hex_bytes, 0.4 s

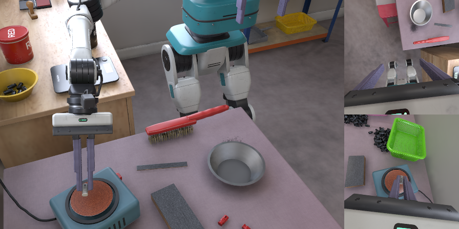R -200 628 457, 1 78 -62, -97 -14 -19, 12. L 259 420 904, 0 100 0, -93 0 -36, 128. Camera 764, 0 67 74, 100 0 0

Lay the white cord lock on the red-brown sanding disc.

7CC7528C1800800800FF6800800800800800800000
